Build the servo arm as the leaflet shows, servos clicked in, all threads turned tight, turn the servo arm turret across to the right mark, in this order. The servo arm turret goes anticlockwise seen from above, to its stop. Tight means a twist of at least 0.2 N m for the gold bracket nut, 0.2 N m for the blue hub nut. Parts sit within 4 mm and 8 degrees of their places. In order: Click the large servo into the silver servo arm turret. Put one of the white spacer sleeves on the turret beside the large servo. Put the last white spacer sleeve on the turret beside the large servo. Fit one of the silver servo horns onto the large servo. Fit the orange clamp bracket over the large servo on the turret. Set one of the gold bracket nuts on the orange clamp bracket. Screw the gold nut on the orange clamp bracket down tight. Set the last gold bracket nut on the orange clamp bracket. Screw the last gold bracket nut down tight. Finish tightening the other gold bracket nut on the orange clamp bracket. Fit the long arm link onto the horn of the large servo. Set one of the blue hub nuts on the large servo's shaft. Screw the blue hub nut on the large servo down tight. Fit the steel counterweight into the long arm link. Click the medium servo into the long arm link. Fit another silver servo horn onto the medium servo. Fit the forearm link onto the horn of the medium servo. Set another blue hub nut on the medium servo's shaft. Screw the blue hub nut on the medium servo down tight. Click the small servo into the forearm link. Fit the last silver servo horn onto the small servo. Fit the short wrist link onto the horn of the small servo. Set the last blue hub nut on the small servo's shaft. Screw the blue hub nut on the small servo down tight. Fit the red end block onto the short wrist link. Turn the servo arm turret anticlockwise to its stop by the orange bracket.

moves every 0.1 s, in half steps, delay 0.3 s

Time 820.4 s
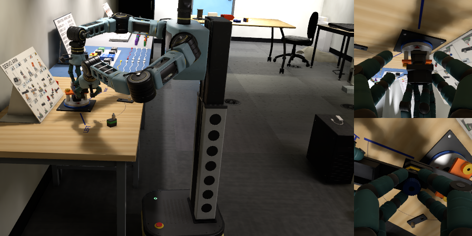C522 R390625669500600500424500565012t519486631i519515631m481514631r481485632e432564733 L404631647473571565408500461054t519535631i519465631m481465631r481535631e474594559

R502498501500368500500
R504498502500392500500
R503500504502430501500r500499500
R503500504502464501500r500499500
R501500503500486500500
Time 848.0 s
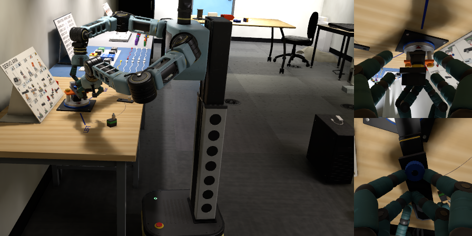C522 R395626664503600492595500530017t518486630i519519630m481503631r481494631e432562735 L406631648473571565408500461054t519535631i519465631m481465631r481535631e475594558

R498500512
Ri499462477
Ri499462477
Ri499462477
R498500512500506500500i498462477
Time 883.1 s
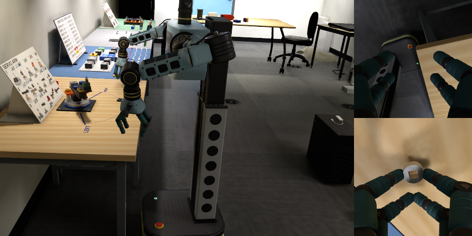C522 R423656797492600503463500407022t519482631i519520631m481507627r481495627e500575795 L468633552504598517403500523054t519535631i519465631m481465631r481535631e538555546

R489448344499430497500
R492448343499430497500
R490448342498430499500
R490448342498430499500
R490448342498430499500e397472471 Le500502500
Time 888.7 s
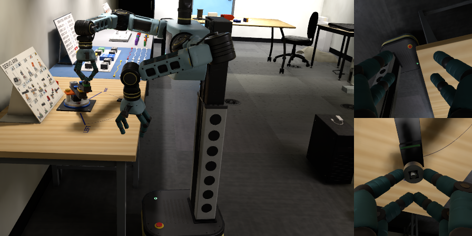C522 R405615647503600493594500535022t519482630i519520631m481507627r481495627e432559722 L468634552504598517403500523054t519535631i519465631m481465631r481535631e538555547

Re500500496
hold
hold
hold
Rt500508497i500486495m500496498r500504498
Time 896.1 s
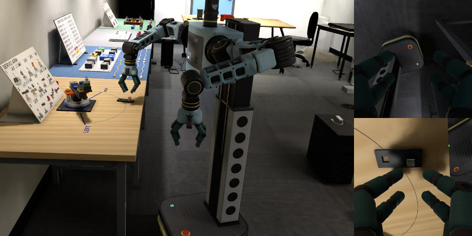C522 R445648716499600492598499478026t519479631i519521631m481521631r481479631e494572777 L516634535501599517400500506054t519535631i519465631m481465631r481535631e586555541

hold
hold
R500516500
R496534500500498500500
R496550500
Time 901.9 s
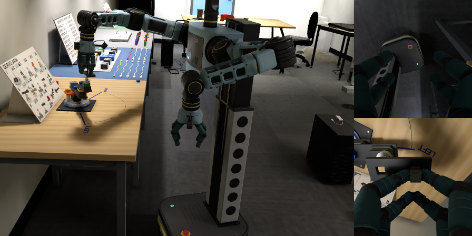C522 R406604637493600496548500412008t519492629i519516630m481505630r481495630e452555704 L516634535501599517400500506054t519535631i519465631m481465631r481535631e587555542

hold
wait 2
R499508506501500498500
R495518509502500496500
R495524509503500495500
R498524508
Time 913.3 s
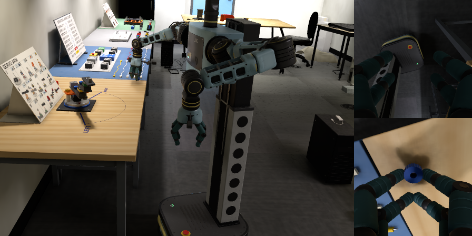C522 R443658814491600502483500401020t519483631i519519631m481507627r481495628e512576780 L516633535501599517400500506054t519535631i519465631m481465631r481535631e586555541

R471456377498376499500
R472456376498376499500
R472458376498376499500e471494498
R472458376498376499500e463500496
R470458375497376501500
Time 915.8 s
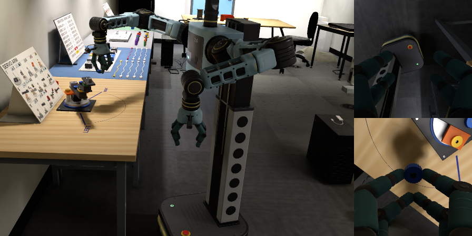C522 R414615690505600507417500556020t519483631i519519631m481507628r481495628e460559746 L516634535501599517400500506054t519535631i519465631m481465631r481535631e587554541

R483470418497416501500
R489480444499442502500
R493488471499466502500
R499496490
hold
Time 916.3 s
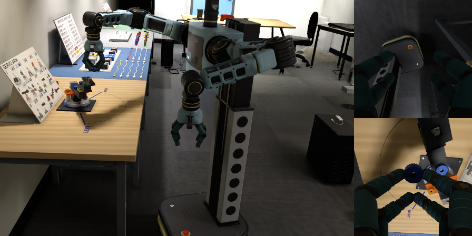C522 R410608669499600509401500488020t519483631i519519631m481507628r481495628e453556726 L516634535501599517400500506054t519535631i519465631m481465631r481535631e587554542

hold
hold
hold
hold
R502498505
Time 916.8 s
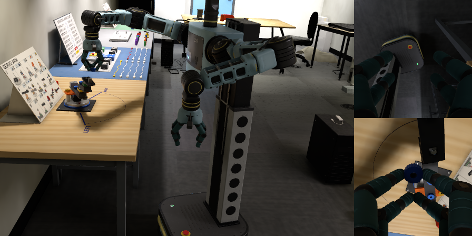C522 R408606663497600508405500468020t519483631i519519631m481507628r481495628e452556723 L516634535501599517400500506054t519535631i519465631m481465631r481535631e587554542

hold
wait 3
R493504492
R481508481
R472512469
R470514463500502500500
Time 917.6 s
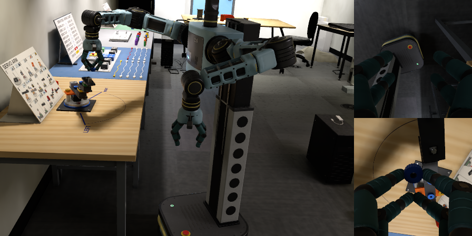C522 R408606663497600508405500468020t519483631i519519631m481507628r481495628e452556723 L516634535501599517400500506054t519535631i519465631m481465631r481535631e587554542

R476518469
R485518481
R492514493
hold
R501502503
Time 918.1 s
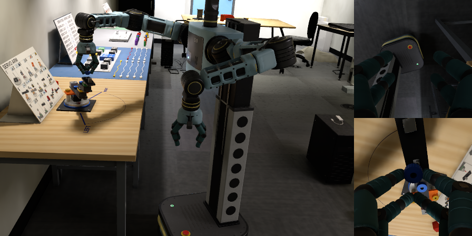C522 R403609657498600508405501469020t519483631i519519631m481507628r481495628e451557714 L516634534501599517400500506054t519535631i519465631m481465631r481535631e587554542

hold
hold
R504500502499498502500
R504502502
R504506502
R502512501
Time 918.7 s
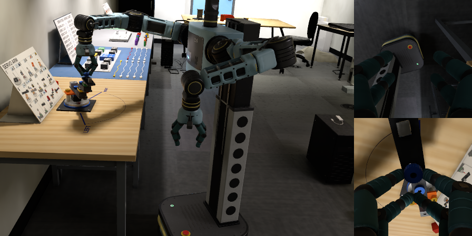C522 R402610656498600508405500469020t519483631i519519631m481507628r481495628e451558712 L516634535501599517400500506054t519535631i519465631m481465631r481535631e587554542

hold
hold
hold
Rt500511496i500480492
hold
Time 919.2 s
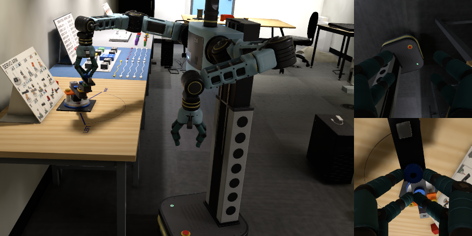C522 R402612656497600508405499468020t519483631i519519631m481507628r481495628e451559713 L516634535501599517400500506054t519535631i519465631m481465631r481535631e587554542

hold
R507500504500528500500e500494496
R511500504500560500500e502492496
R517500502500598500500
R520500502500624500500
R520500497498640499500
R520500493498646499500
R517500489498648499500
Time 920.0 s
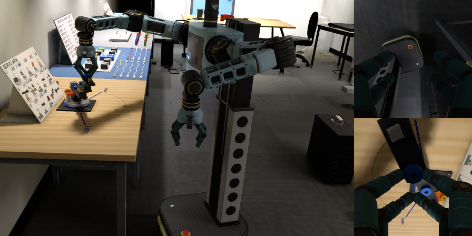C522 R404612656499600508400499494020t519483631i519518631m481507628r481495628e451558712 L516634535501599517400500506054t519535631i519465631m481465631r481535631e587554542

R515500485500648500500
R511500483500650500500e501494494
R508500481500650500500e501492494
R503500481498650499500
R498500483498646499500
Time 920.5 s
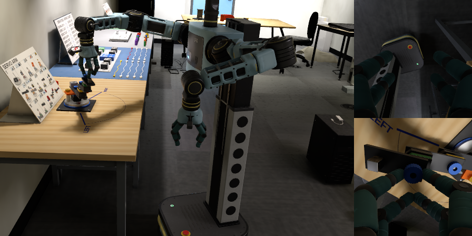C522 R407612654506600505433500575020t519483631i519518631m481507628r481495628e451558712 L516634535501599517400500506054t519535631i519465631m481465631r481535631e587554542

R496500486498632499500
R494500490500608500500
R496500495500570500500
R498500499500536500500
hold
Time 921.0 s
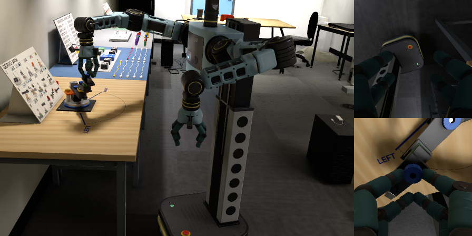C522 R408612649508600497540500592020t519482631i519518631m481507628r481495628e451556712 L516634535501599517400500506054t519535631i519465631m481465631r481535631e587554542

hold
hold
hold
Rt500506499i500490497m500497499r500503499
Rt500499500i500499500m500501500r500501500
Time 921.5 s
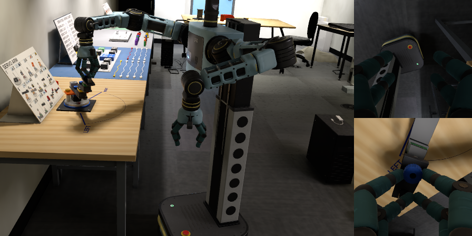C522 R407612648506600495566500575020t519482631i519518631m481507628r481495628e451556712 L516634535501599517400500506054t519535631i519465631m481465631r481535631e587554542

Rt500498500i500502500m500502500r500498500
Rt500496500i500504500m500504500r500496500
Rt500495499i500507499m500510501r500488501
Rt500495499i500505499m500511502r500487502
Rt500499500i500502500m500510502r500488502
Rm500507502r500491502
R500498504501500503500r500491502
R493496508503500506500i500499500m500503501r500491502
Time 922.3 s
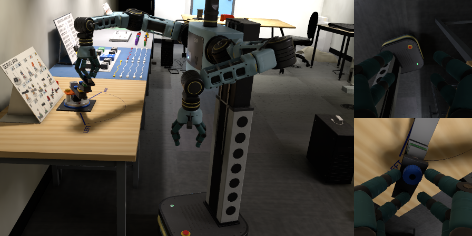C522 R407612648506600495566500575032t518476631i519524631m481516629r481485629e451556712 L516634535501599517400500506054t519535631i519465631m481465631r481535631e587554542

R488496514507500508500r500491502
R483496518509500509500r500493502
R486498517509486509500r500498501
R491498513505458507500r500502500
R498500508503420504500r500504499
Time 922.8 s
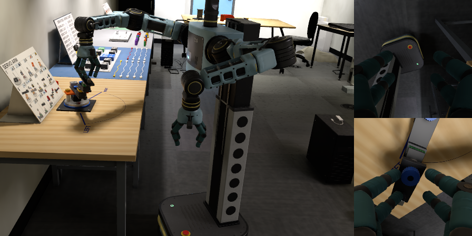C522 R406612649504600496566500575032t518476631i519524631m481523631r481475631e451556712 L516634535501599517400500506054t519535631i519465631m481465631r481535631e587554542

R502500505501386503500
R503500504500364500500
R501498503500354500500
R501498503500348500500e499504497
R501500503500346500500
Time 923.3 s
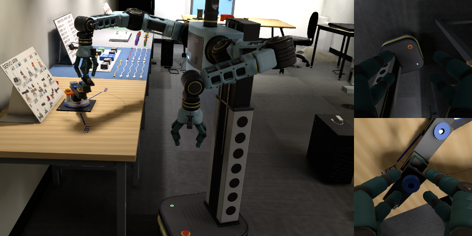C522 R404612651500600500543500590031t518476631i519524631m481523631r481475631e451556712 L516634535501599517400500506054t519535631i519465631m481465631r481535631e587554542

R503500504500346500500
R503500504500346500500
R501498503500358500500
R501498503500376500500
R501500503500408500500
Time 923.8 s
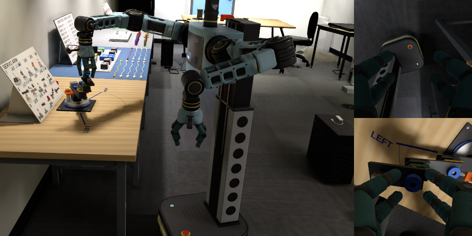C522 R404612651500600500435500576031t518476631i519524631m481523631r481476631e451557712 L516634535501599517400500506054t519535631i519465631m481465631r481535631e587554542

R501500503500446500500
hold
hold
hold
hold
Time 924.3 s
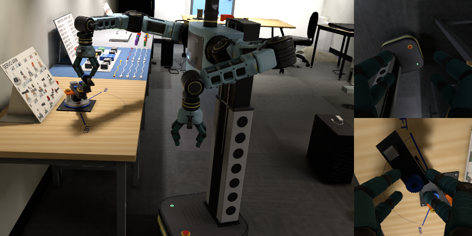C522 R404612651500600500400500506031t518476631i519524631m481523631r481476631e451559712 L516634535501599517400500506054t519535631i519465631m481465631r481535631e587554542

Rt500505500i500495500m500495500r500505500
hold
Rt500505500i500495500m500495500r500505500
R502500501t500505500i500495500m500495500r500505500
Rt500505500i500495500m500495500r500505500
Rt500505500i500495500m500495500r500505500
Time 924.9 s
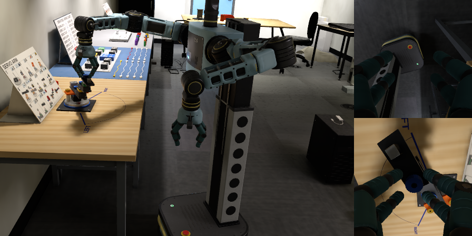C522 R404612651500600500400500504027t518479631i519521631m481521631r481478631e451559712 L516634535501599517400500506054t519535631i519465631m481465631r481535631e587554542

Rt500505500i500495500m500495500r500505500
Rt500505500i500495500m500495500r500505500
Rt500505500i500495500m500495500r500505500
Rt500505500i500495500m500495500r500505500
Rt500506500i500501500m500495500r500505500
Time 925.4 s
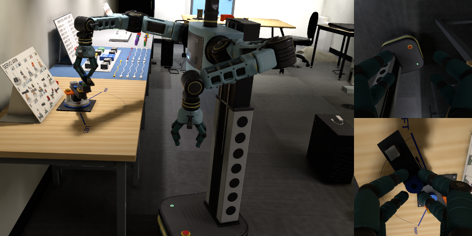C522 R404612651500600500400500504010t518487631i519514631m481513631r481486631e451559712 L516634535501599517400500506054t519535631i519465631m481465631r481535631e587554542

Ri500501500m500495500r500505500
Rt500505497i500492497m500493497r500507497
Rt500512494i500479491m500482491r500517491
R500500504500504500500t500517490i500472485m500475484r500525485
R501498503500528500500t500519489i500471482m500471481r500528482
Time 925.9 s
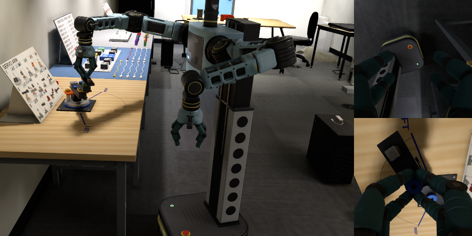C522 R404612651500600500400500504000t518494632i519511631m481507631r481493631e451559712 L516634535501599517400500506054t519535631i519465631m481465631r481535631e587554542

R501500503498556499500r500527482
R501500503498592499500
R501500503498620499500e502490496
R501498503500636500500t500521487i500469479m500469478r500530479
R501498503500642500500t500523485i500466475m500466474r500533475
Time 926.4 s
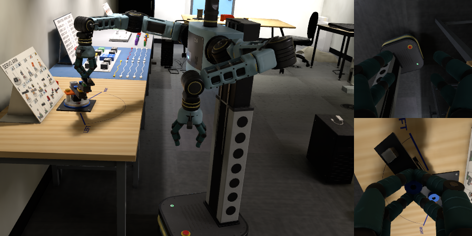C522 R404612651500600500401500511000t519496630i519506630m481505631r481495630e451559712 L516634535501599517400500506054t519535631i519465631m481465631r481535631e587554542

R501498503500644500500t500525483i500464472m500464471r500535472
R501500503500646500500
R503500504500646500500
R503500504500646500500
R503498504500646500500
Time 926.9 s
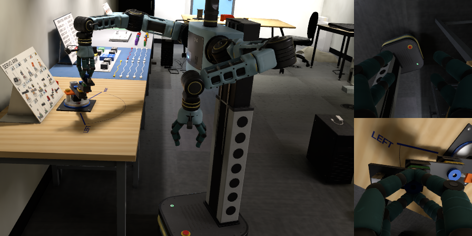C522 R403612651500600500443500582000t519496630i519506630m481505631r481496630e451557711 L516634535501599517400500506054t519535631i519465631m481465631r481535631e587554542

R503498504500646500500
R501498503500646500500
R501498503500646500500e504486493
R501500503500646500500
R503500504500646500500
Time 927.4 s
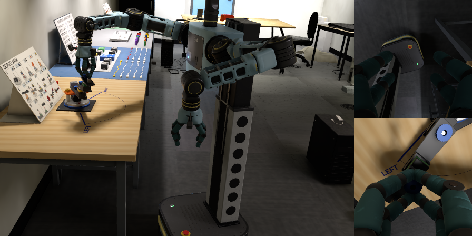C522 R403612651500600500550500586000t519497630i519506630m481504630r481498629e451556712 L516634535501599517400500506054t519535631i519465631m481465631r481535631e587554542

R503500504500646500500
R503498504500646500500
R501498503498644499500
R501498503498644499500
R501498503498646499500
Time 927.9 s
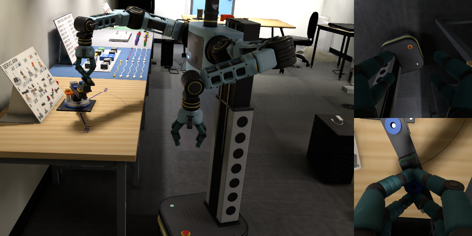C522 R403612651500600500600500501000t519497630i519506630m481504630r481499629e452553711 L516634535501599517400500506054t519535631i519465631m481465631r481535631e587554542

R503498504500646500500m500463470e505486491
R504500502500646500500
R504500502500642500500r500530475
R502498501498628499500r500529476
R502498501498606499500
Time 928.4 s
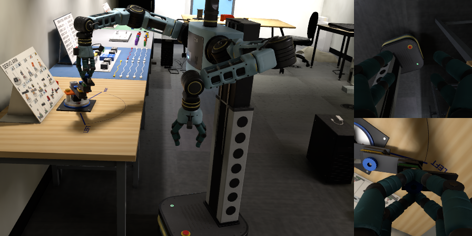C522 R403612651500600500553500415000t519497630i519506630m481505631r481500628e452552710 L516634535501599517400500506054t519535631i519465631m481465631r481535631e587554542

R502498501500568500500m500462469
R502498501500536500500
Rt499523485i500466475m500464472r500527479
R503498504t499518490i500473483m500470480r500520487
Rt500520487i500469479m500466475r500524483
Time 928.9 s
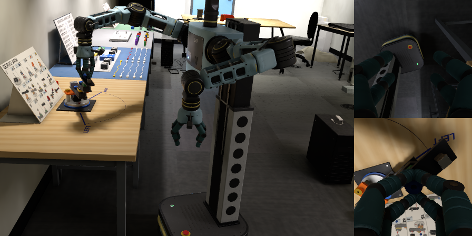C522 R403612651500600500476500403000t519497630i519506630m481507632r481500627e453549709 L516634535501599517400500506054t519535631i519465631m481465631r481535631e587555542

Rt500519488i500470480m500467476r500522484
Rt500518489i500472482m500469479r500520486
Rt500516491i500475485m500472482r500518489
R502496501t500506496i500487493m500484490r500506496
R502496501500484500500t500494500i500502499m500500497r500491502
R502498501500458500500t499490501i500508501m500505499r500486504
R503500504499426502500
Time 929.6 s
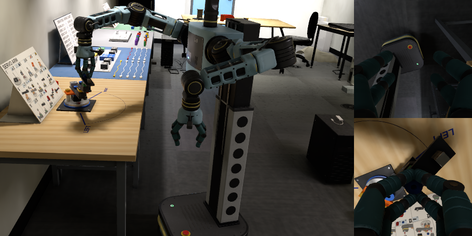C522 R403612651500600500467500406000t519496630i519506630m481509633r481500627e453549709 L516634535501599517400500506054t519535631i519465631m481465631r481535631e587555542

R502500505499394502500t500494501r500491502
R502500505500372500500t500498500m500502500r500496501
R503500504500362500500
R502500501502358501500
R502500501500356500500
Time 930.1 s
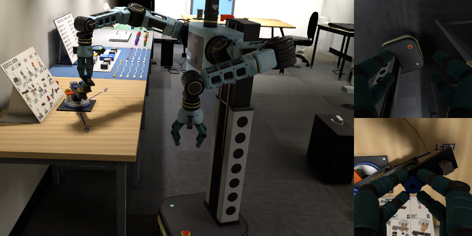C522 R403612651500600500500500400011t518486631i519513631m481513631r481487631e453550710 L516634535501599517400500506054t519535631i519465631m481465631r481535631e587554542

R503500504502356501500e498508499
R503498504500356500500
R501498503499356502500
R501500503500356500500r500501500
R501500503500356500500
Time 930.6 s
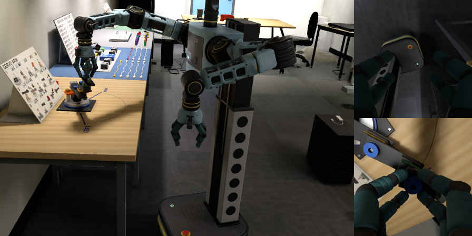C522 R403612651500600500589500455012t518486631i519514631m481514631r481485631e452553711 L516634535501599517400500506054t519535631i519465631m481465631r481535631e587555542

R503500504500356500500
R502498501499356502500
R503500504499356502500
R503500504499356502500
R503500504500356500500e499504497
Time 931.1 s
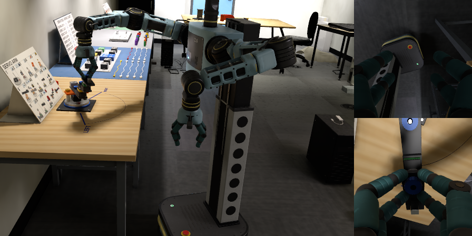C522 R403612651501600500585500552012t518486631i519514631m481514631r481486631e452555711 L516634535501599517400500506054t519535631i519465631m481465631r481535631e587554542

R502498501500356500500
R502498501500356500500
R501498503499354502500
R501500503499354502500
R503500504499356502500
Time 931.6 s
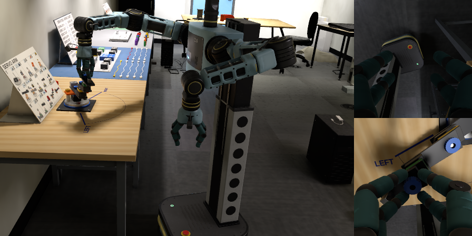C522 R403612651500600500501500600012t518486631i519514631m481514631r481486631e451556711 L516634535501599517400500506054t519535631i519465631m481465631r481535631e587555542

R503500504500356500500
R503498504500366500500
R501498503500382500500
R501500503500414500500
R501500503500450500500
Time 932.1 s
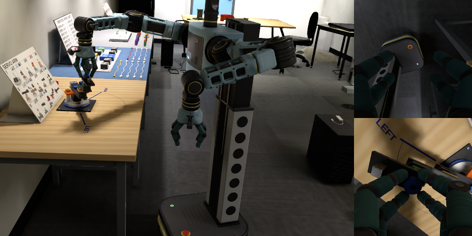C522 R403612651500600500421500561012t518486631i519514631m481514631r481486631e451558712 L516634535501599517400500506054t519535631i519465631m481465631r481535631e587555542

hold
hold
hold
hold
Rt500504500i500495500m500495500r500506500
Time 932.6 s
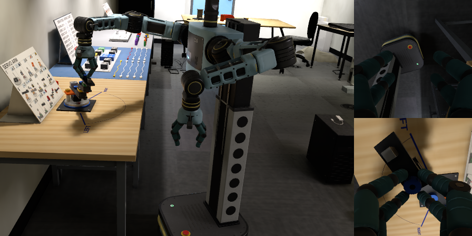C522 R403612651500600500400500508012t518486631i519514631m481514631r481486631e451559712 L516634535501599517400500506054t519535631i519465631m481465631r481535631e587555542

hold
R501498503t500504500i500494500m500495500r500506500
Rt500504500i500494500m500495500r500506500
Rt500505500i500494500m500495500
Rt500501500i500498500m500498500r500502500
Rt500509496i500485493m500485493r500516492
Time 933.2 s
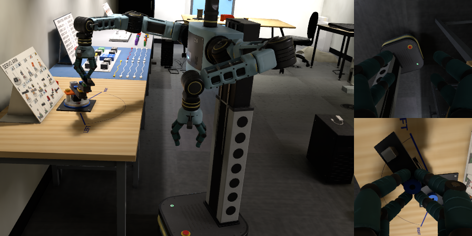C522 R403612651500600500400500508003t518490631i519509631m481509631r481492631e451559712 L516634535501599517400500506054t519535631i519465631m481465631r481535631e587555542

Rt500518490i500473483m500472483r500529482
R503498504500504500500t500524485i500465473m500464473r500537472
R504498502500526500500t500518490i500472481m500471481r500530480
R504498502499556502500
R502498501499592502500t500518489i500471479m500470479r500531478e502490496
R501498503499618502500t500519489i500469477m500469477r500532476
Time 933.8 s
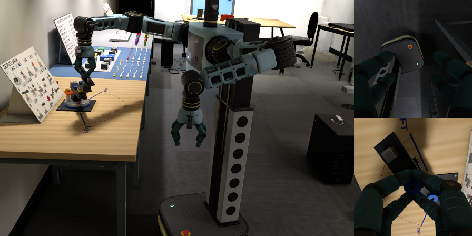C522 R403612651500600500400500508000t519494630i519504631m481505631r481495631e451559712 L516634535501599517400500506054t519535631i519465631m481465631r481535631e587555542

R501498503498634499500t500521487i500467473m500466473r500535471
R503498504498642499500t499522486i500465471m500465471r500537469
R503498504498644499500
R503498504500646500500i500464470
R503498504500644500500
